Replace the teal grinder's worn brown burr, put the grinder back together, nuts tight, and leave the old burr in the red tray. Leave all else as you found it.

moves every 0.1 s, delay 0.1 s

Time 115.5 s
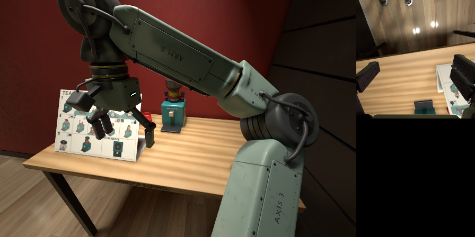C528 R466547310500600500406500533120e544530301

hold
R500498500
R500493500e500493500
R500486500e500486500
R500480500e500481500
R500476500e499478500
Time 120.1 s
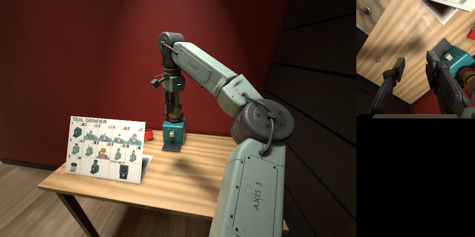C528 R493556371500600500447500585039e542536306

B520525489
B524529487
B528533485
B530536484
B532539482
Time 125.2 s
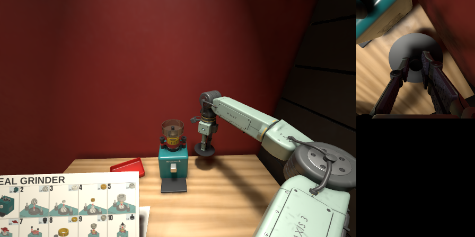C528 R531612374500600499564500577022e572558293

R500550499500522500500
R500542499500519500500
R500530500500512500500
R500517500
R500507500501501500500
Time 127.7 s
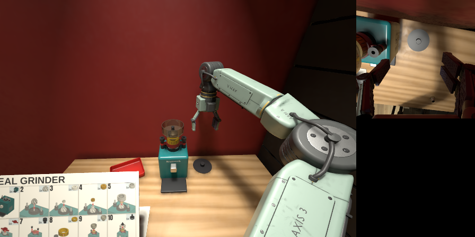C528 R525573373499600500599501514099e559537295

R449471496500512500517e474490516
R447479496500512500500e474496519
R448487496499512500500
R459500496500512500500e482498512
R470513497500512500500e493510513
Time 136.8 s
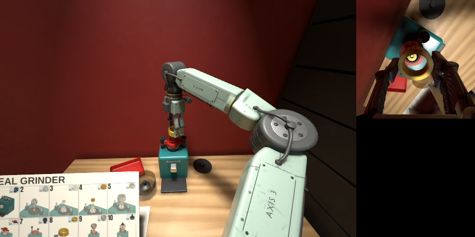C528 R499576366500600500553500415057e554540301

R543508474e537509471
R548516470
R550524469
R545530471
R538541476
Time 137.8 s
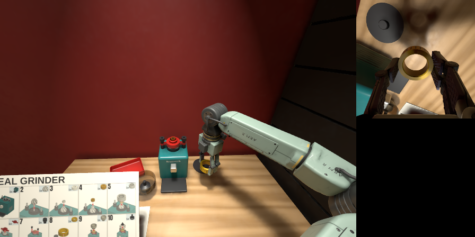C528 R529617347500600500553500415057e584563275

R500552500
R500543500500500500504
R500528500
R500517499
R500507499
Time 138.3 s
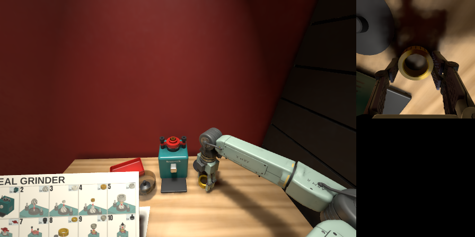C528 R529637347500600499553500415057e585572276

R500502500
hold
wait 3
R500500500500500500513
R500499500
R500498500
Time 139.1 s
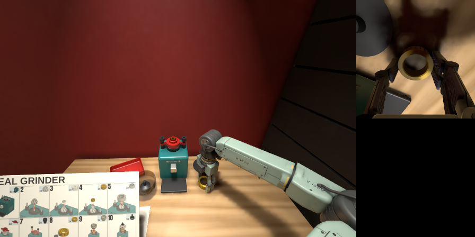C528 R529637347500600500553500415061e585572276

R500496500
R500488500
R500477500500501500488
R500461500500505500500e498483498
R500449500500509500477e496477498
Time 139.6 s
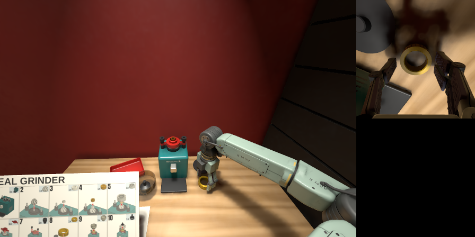C528 R529627347500600500550500413070e585567275

R499441501500511500500e493470499
R496438502500513500466e490467501
R486441506500514500500
R475445511499514500500
R462455518499514500500
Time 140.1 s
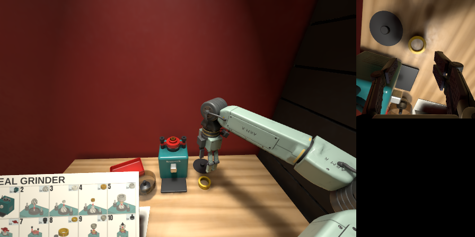C528 R523595349500600500528500404055e578550279

R453467522500514500500
R446475524500514500500e464489542
R445481524500514500500e462498544
R444484526500514500500e457493540
R445484525500514500500e453488534
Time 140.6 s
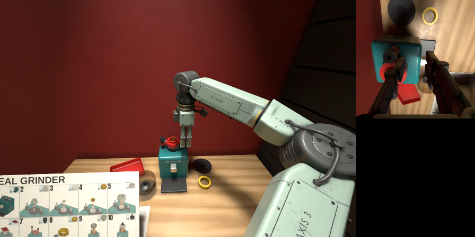C528 R495581362500600499502499400036e557542300

R453488521501514500500e459490525
R463495517501514500500
R477507511501512500500
R490516505501509500500
R498513502
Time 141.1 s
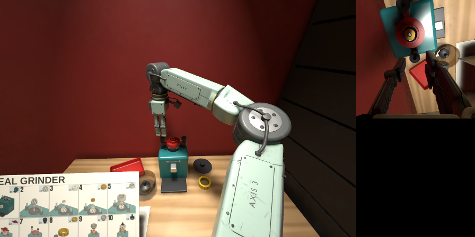C528 R479580370500600499480499402036e542539309

hold
hold
hold
R500505500
R500510500
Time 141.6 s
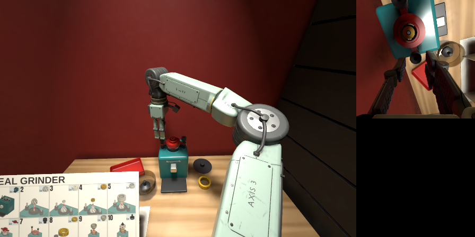C528 R478582370500600500478500402036e543540309

R501511500500501500500
R501510500500501500481
R500506500
R500502500
hold
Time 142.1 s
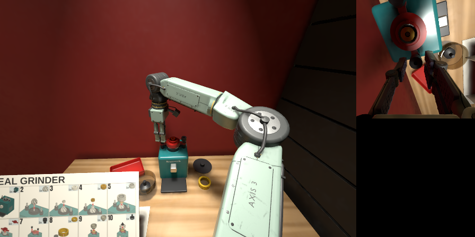C528 R479587370500600500477500403026e544541309

R500501500
hold
R500501500500500500492
R500501500500497500500
R500501500500485500500
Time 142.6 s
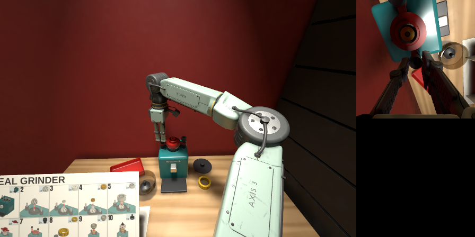C528 R479587370500600500479500402023e544541309

R500501500500471500500
R500501500500457500500
R500501500500448500500
R500500500500445500500
R500500500500444500500e502517507
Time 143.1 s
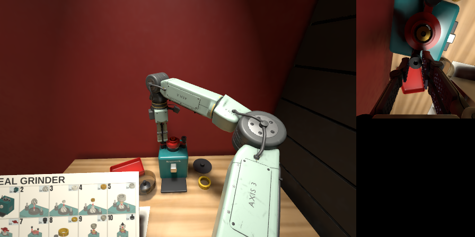C528 R479587370500600500554500416023e545547312

R500500500500442500500
R500500500500442500500
R500500500500444500500
R500500500500444500500e500504502
R500500500500443500500e500499500
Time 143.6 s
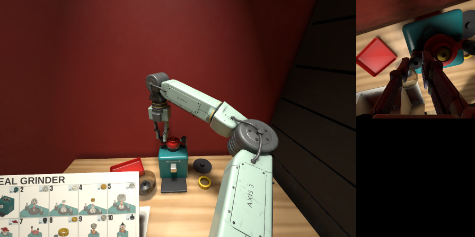C528 R478587370500600500600500507023e545553315

R500501500500443500500
R500501500500444500500e500499499
R500501500500443500500
R500501500500443500500
R500500500500443500500e500499500
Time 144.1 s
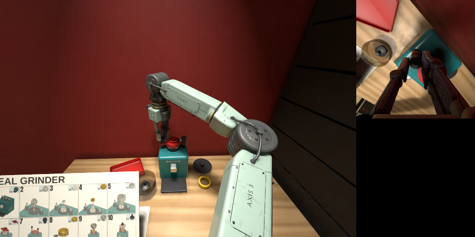C528 R479587370500600500542500591023e545554315

R500500500500442500500e501494497
R500501500500442500500
R500500500500443500500e500500500
R500500500500443500500e500498499
R500501500500444500500
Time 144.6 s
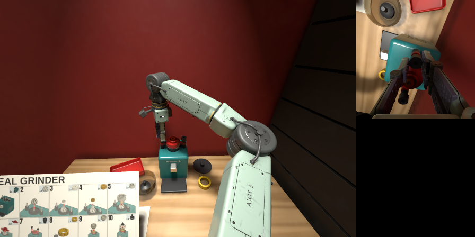C528 R479587370500600500440500580023e545553315

R500501500500444500500e500500500
R500501500500443500500e500497499
R500501500500446500500
R500501500500453500500
R500501500500465500510e501494497
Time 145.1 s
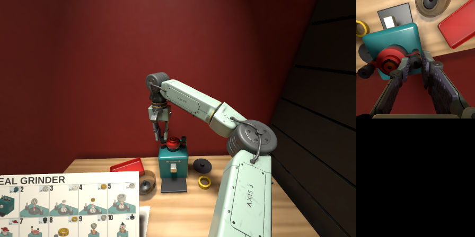C528 R479587370500600500400500501023e545555315

R500501500500494500503
R500501500500523500509
R499500501500543500500
R500499500500553500500
R500499499500557500500e500484492
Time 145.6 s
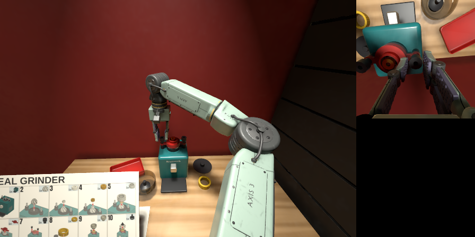C528 R479587370500600500407500536032e545549313

R500500500500559500500
R500500501500558500500e499490495
R500500500501558500500e501497498
R500500500501559500500e502501499
R500500500500559501500e501502500
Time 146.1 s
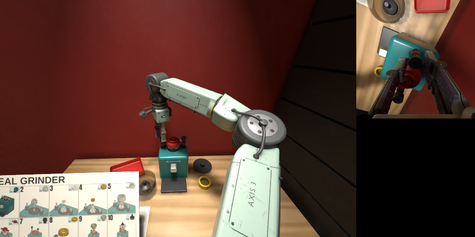C528 R478587370500600500479500598032e544544311

R500500500500559501500e500498499
R500500500500559500500e500501501
R500500500500559500500
R500500500500559500500e500501500
R501500500500559500500
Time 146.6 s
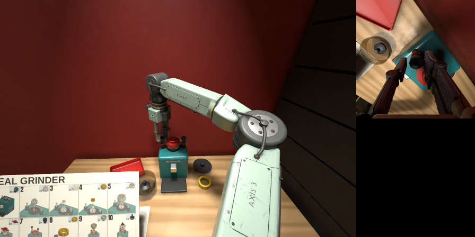C528 R479587370500600500584500554032e544544310

R500500500500560500500e501504502
R500500500500558500500
R499501500500558500500e500501500
R500500500500559500500e500501500
R500500500500558501500e501503501
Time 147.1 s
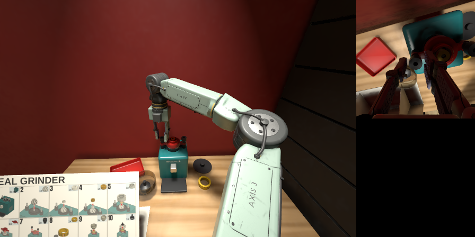C528 R478587370500600500585500448032e544544311

R501500500500559500500e501501500
R500500500500558500495
R500500500500549500500e500501501
R500500500500538500500
R500501500499521500500
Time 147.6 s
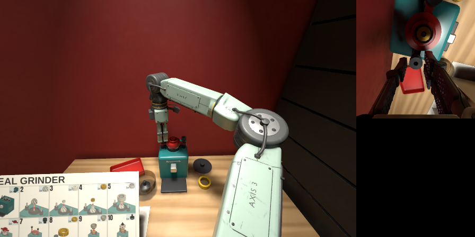C528 R479587370500600500513500401027e545544311

R500500500500507500500e500501501
hold
hold
hold
hold
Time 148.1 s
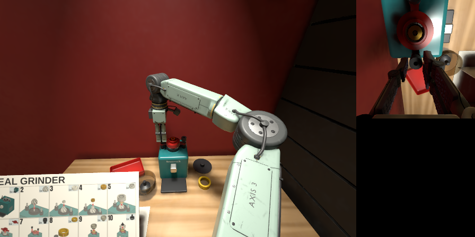C528 R479588370500600500501500400027e545544311

R500500500500485500490
R500500500500469500500
R500500500500455500500
R500499500500446500500
R500499500500442500500
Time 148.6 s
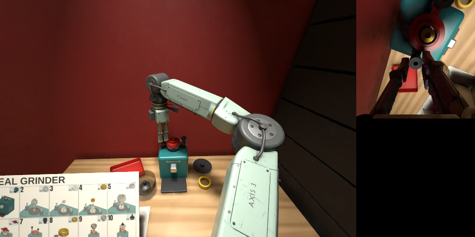C528 R479588370500600500559500419023e545549312

R500499500500441500492
R500499500500440500500e499515507
R500499500500441500500
R500499500500442500500e500500499
R500499500500441500500
